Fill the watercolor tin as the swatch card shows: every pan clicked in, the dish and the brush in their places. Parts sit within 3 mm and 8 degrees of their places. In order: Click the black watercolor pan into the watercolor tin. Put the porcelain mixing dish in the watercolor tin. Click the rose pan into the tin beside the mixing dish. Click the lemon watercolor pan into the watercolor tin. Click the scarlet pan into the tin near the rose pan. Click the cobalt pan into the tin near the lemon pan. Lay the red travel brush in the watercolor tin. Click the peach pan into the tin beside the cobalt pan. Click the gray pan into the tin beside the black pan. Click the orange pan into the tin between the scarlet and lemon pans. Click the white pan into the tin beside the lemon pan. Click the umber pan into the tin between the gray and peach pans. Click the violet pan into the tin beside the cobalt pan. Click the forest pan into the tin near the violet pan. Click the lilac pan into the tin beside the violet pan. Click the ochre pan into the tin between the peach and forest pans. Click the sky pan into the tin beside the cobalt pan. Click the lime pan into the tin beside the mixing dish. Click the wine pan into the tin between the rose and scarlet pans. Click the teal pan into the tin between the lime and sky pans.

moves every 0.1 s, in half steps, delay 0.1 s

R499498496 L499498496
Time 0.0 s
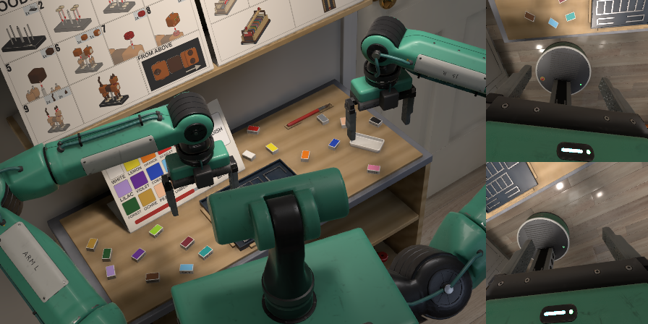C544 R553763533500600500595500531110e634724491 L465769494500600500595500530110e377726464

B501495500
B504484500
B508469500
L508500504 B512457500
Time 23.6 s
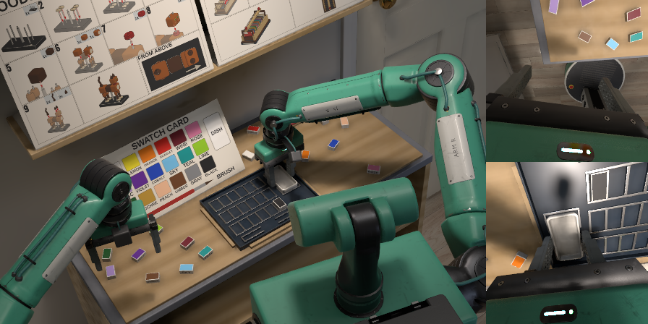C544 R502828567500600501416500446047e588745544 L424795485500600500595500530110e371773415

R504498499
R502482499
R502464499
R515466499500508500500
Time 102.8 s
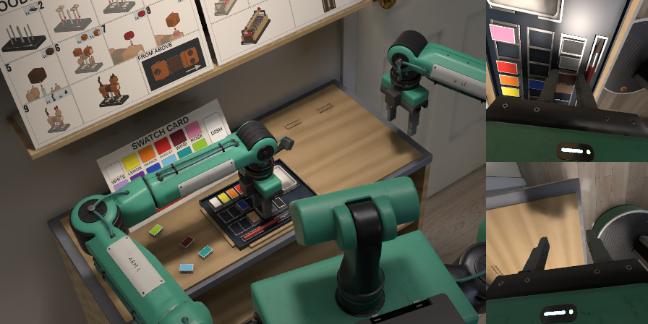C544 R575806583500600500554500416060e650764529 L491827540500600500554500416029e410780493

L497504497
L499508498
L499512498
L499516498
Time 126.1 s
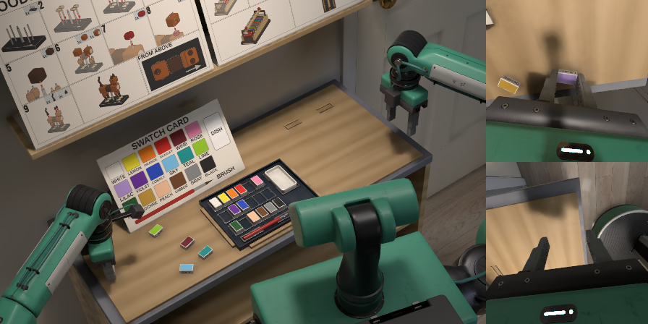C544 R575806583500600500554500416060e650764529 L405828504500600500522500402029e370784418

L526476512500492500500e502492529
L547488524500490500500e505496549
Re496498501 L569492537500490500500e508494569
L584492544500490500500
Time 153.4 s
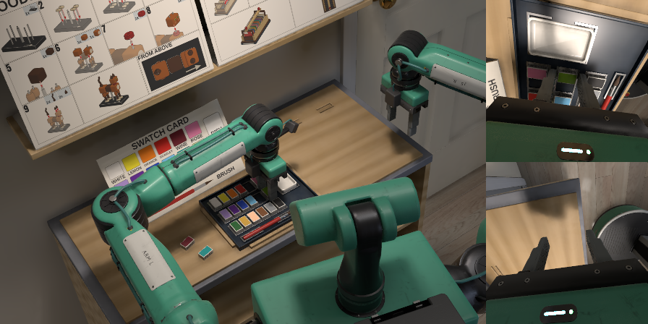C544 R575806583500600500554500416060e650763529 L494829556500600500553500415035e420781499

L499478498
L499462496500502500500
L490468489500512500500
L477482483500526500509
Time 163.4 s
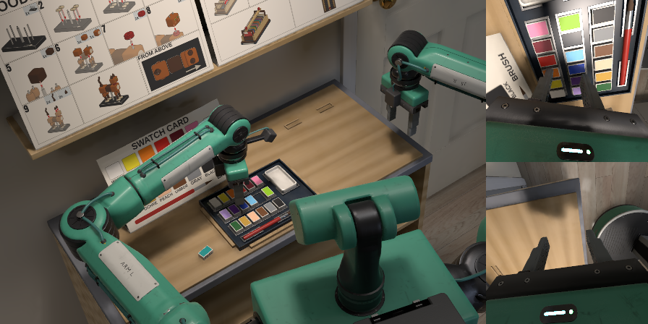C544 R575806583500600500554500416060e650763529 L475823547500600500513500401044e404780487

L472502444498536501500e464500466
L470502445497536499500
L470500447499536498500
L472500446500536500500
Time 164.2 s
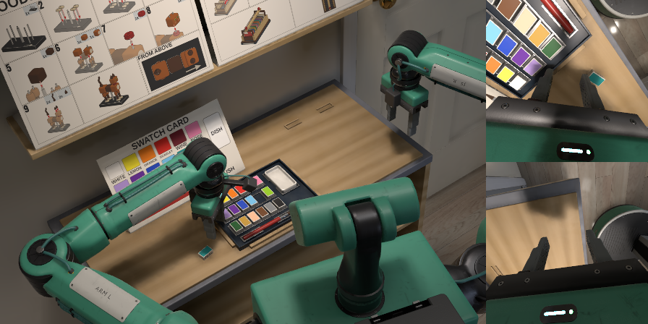C544 R575806583500600500554500416060e650763529 L463824523500600500458500409044e388782469

L474506452500536500500
L479506461500536500500
L485508471498532501500e488502479
L491510482498526501500e493500487
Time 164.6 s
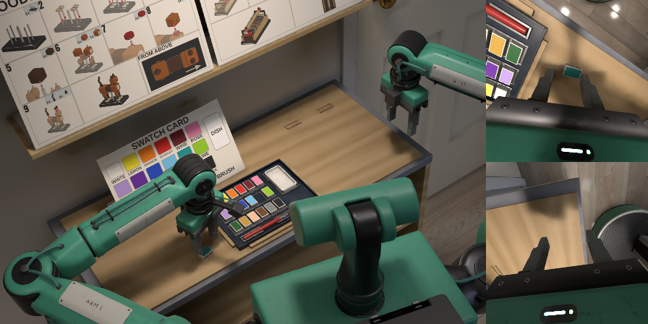C544 R575806583500600500554500416060e650763529 L458826515500600500435500424044e383783461

L497518491500514500500
L499522496
L499514498
L499504498500500500500
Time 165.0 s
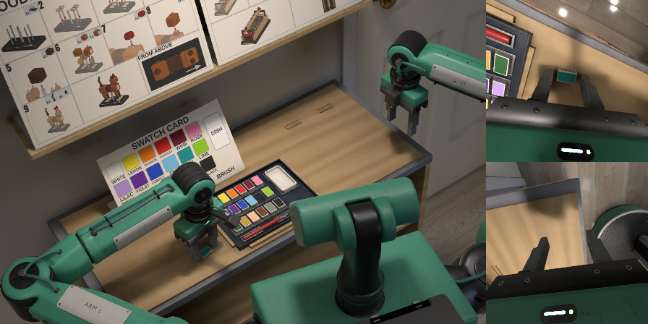C544 R575806583500600500554500416060e650763529 L458830514500600500431500428044e382785460

hold
hold
L501498497500500500474
hold
hold
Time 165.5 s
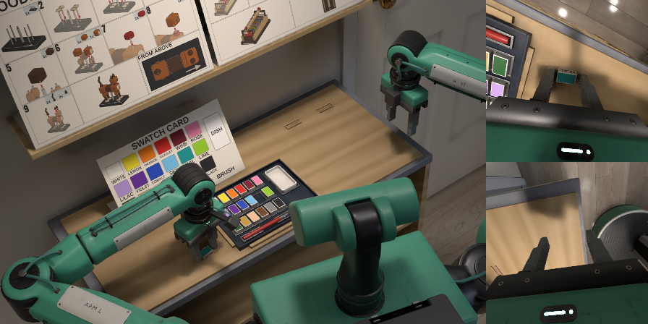C544 R575806583500600500554500416060e650763529 L458830514500600500431500428030e382785460

L499500498
L499490498
L499474498
L503470503500492500500
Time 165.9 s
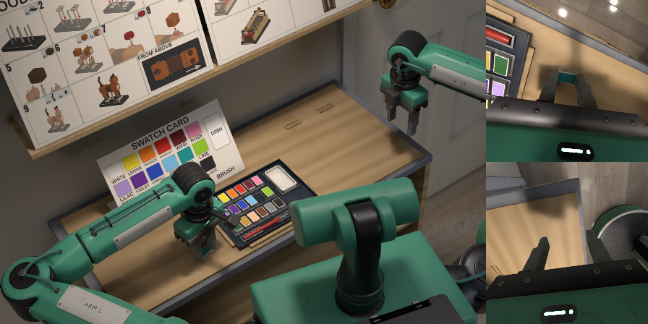C544 R575806583500600500554500416060e650763529 L458828514500600500431500428029e382784460

L510478509500482500500
L516488520500472500500
L523492530500466500500
L532494535502464499500
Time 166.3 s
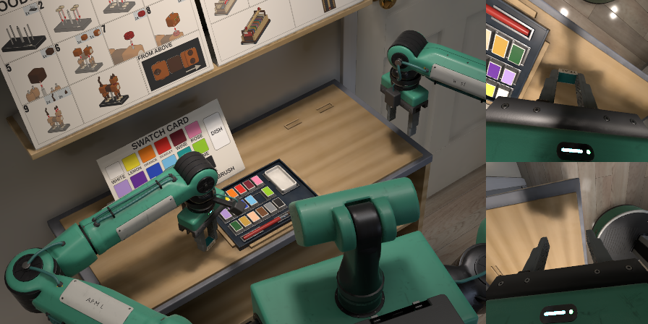C544 R575806583500600500554500416060e650763529 L461825518500600499446499416029e385782465

L535494538502464499500
L533494539500464500500
L534494541500464500500e535490545
L534496541502464499500e534490541
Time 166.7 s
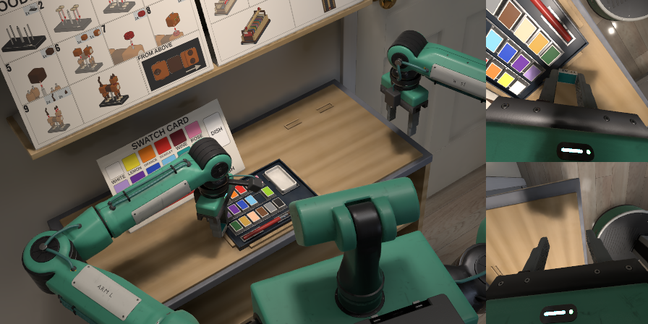C544 R575806583500600500554500416060e650763529 L469824527500600499471499404029e392781475

L533496539502464499500
L533496539502464499500
L534498541501464502500
L534498541500464500500
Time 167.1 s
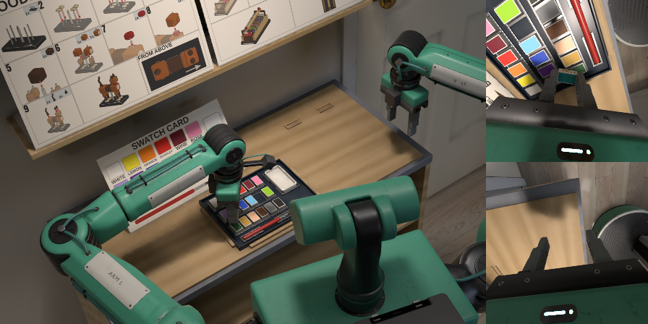C544 R575806583500600500554500416060e650763529 L477823537500600500499500400029e400780484

L533498539502464499500
L533498539502464499500
L533498539502464499500
L531498538502464499500e541490530
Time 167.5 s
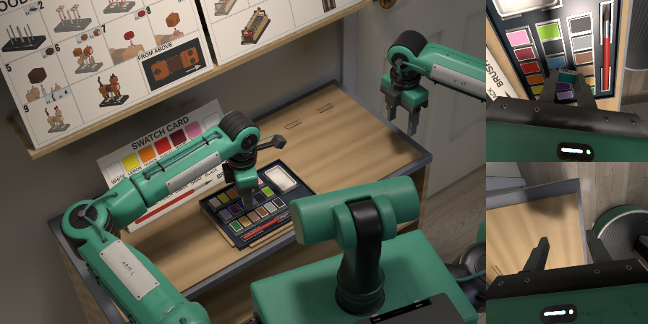C544 R575806583500600500554500416060e650763529 L484823546500600500527500404029e409779491

L526500531500464500500
L521500522500468500500
L512504515502472499500
L505510507502480499500
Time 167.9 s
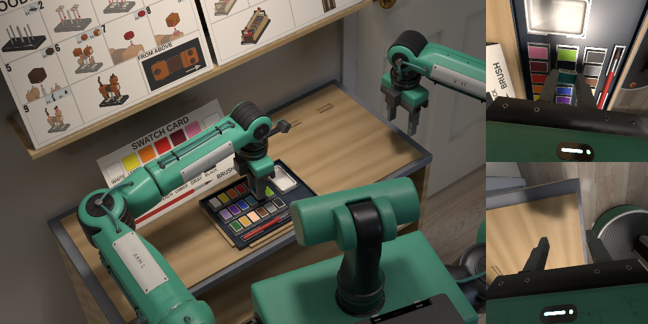C544 R575806583500600500554500416060e650763529 L489824552500600500550500413029e414778496

L502518499500490500500
L501516497
L499508498
hold
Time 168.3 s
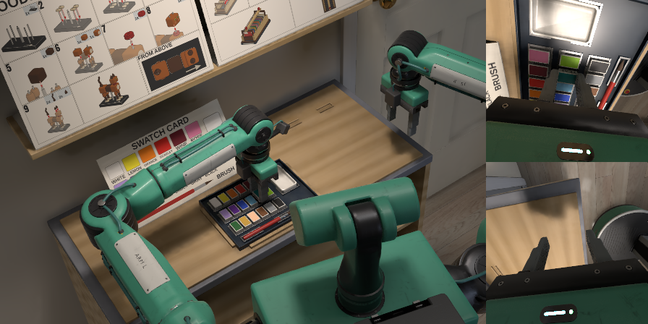C544 R575806583500600500554500416060e650763529 L490827552500600500554500416029e415780496

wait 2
L499500498
L499502498
L499506498
L499508498
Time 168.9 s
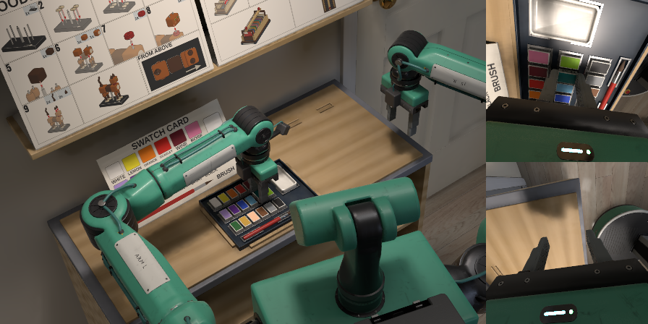C544 R575806583500600500554500416060e650763529 L490828552500600500554500416029e415780496

L499514498
L499518496
L499520496
L499518498
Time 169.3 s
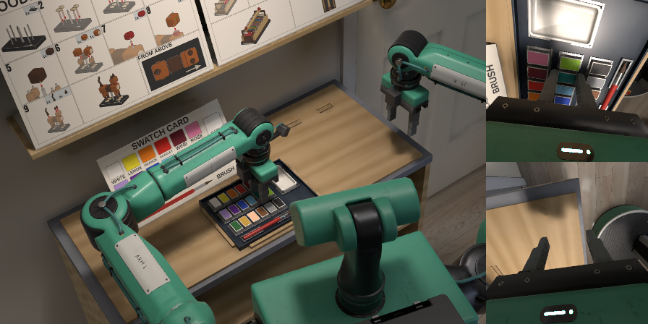C544 R575806583500600500554500416060e650763529 L490829552500600501554501416029e415781496

L499508498
L499500498498502501510
L499498498498502501506
hold
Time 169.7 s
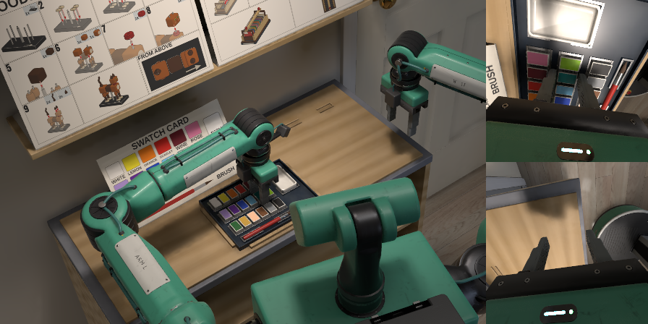C544 R575806583500600500554500416060e650763529 L490829553500600500553500415035e415781496

hold
hold
hold
hold
L499480498
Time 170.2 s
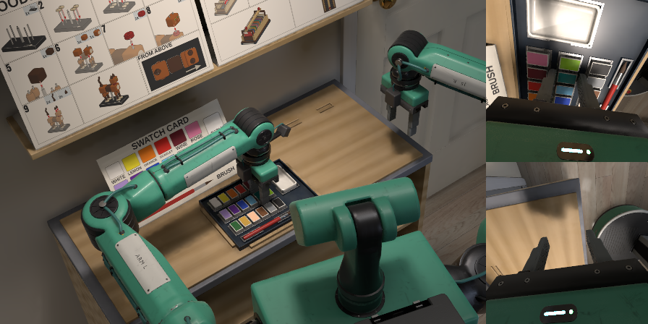C544 R575806583500600500554500416060e650763529 L490829553500600500553500415035e415781496

L498462494
L492460484
L484468472502498499525
L471462455e462478471
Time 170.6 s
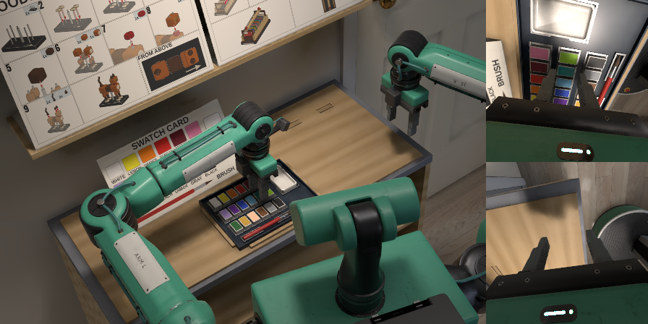C544 R575806583500600500554500416060e650763529 L489822550500600500553500415035e413778494

L463450439
L458440430
L457438426
L457440426
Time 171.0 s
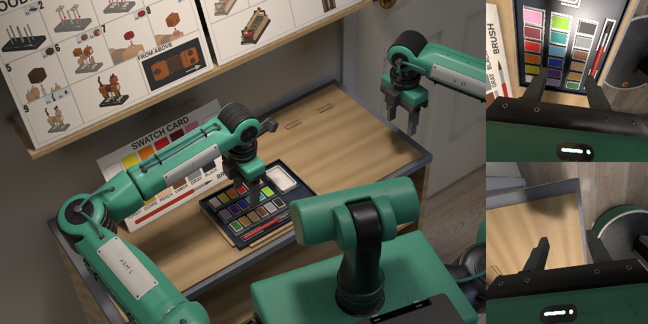C544 R575806583500600500554500416060e650763529 L482813539500600501554501416060e405773487

L455438427e454458444
L454438425e455444435
L456438424e457456435
L462446435e466476446
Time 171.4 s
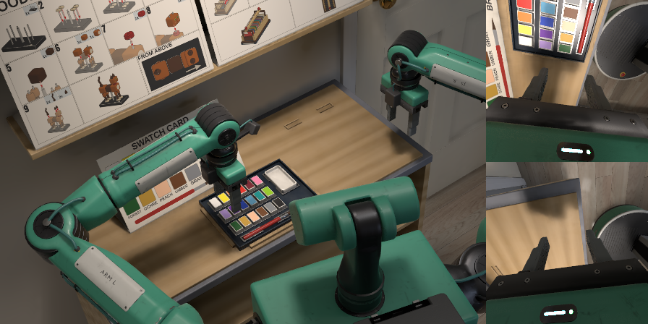C544 R575806583500600500554500416060e650763529 L471798521500600501554501416060e392762471

L468454448e474472452
L478468463e481470460
L487480475e491478474
L493490487e495490487
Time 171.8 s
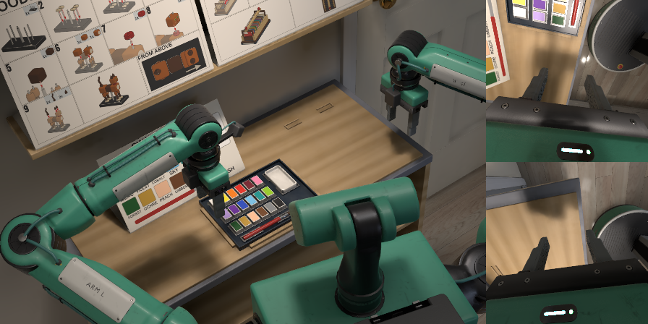C544 R575806583500600500554500416060e650763529 L465790512500600501553501416060e388756462

Le499498498
hold
L499498498
hold
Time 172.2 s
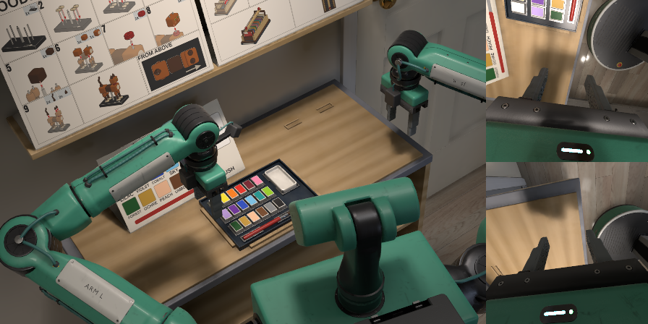C544 R575806583500600500554500416060e650763529 L464789511500600500553500416060e388756461

hold
hold
hold
hold
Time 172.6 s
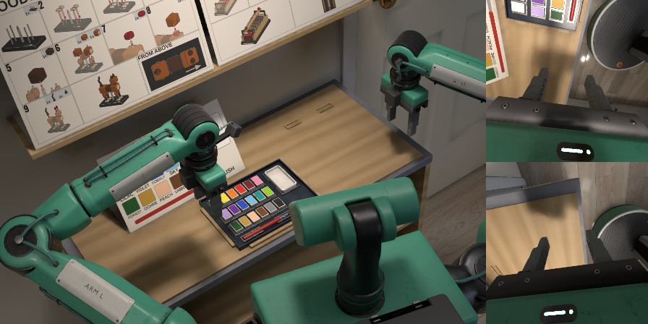C544 R575806583500600500554500416060e650763529 L464789511500600500554500416060e388756461

hold
hold
hold
hold
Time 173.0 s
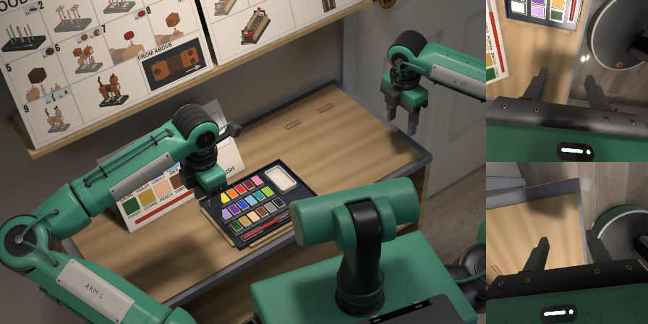C544 R575806583500600500554500416060e650763529 L464789511500600500554500416060e388756461

done
